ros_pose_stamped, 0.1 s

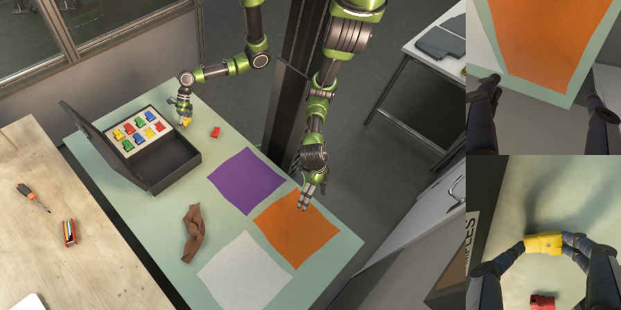R 370 -299 872, 0 -1 -100, -85 -53 0, 52, tips 0 -35 145, 12 34 146, -12 35 146. L 281 427 980, 33 34 -88, -94 6 -33, 126, tips 0 75 145, 12 -74 147, -12 -74 147. Base. Camera 898 581 2084, -39 -39 -83, -74 67 3
right_pose: {position: {x: 0.3698, y: -0.2990, z: 0.8722}, orientation: {x: 0.875, y: -0.484, z: 0.003, w: 0.002}}
right_gripper: {position: 0.0521}
right_thumb: {thumb_x: 0.0000, thumb_y: -0.0347, thumb_z: 0.1449}
right_index: {index_x: 0.0115, index_y: 0.0343, index_z: 0.1464}
right_middle: {middle_x: -0.0115, middle_y: 0.0347, middle_z: 0.1464}
left_pose: {position: {x: 0.2810, y: 0.4270, z: 0.9801}, orientation: {x: -0.685, y: 0.685, z: 0.004, w: 0.247}}
left_gripper: {position: 0.1261}
left_thumb: {thumb_x: 0.0000, thumb_y: 0.0752, thumb_z: 0.1454}
left_index: {index_x: 0.0115, index_y: -0.0741, index_z: 0.1465}
left_middle: {middle_x: -0.0115, middle_y: -0.0741, middle_z: 0.1465}
base: {forward: 0.0000, left: 0.0000, turn_left: 0.000}

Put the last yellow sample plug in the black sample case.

right_pose: {position: {x: 0.3699, y: -0.2991, z: 0.8969}, orientation: {x: 0.882, y: -0.472, z: -0.004, w: 0.002}}
right_gripper: {position: 0.0372}
right_thumb: {thumb_x: 0.0000, thumb_y: -0.0239, thumb_z: 0.1427}
right_index: {index_x: 0.0115, index_y: 0.0253, index_z: 0.1447}
right_middle: {middle_x: -0.0115, middle_y: 0.0257, middle_z: 0.1447}
left_pose: {position: {x: 0.2808, y: 0.4271, z: 0.9801}, orientation: {x: -0.685, y: 0.685, z: 0.004, w: 0.247}}
base: {forward: -0.0001, left: 0.0002, turn_left: 0.000}
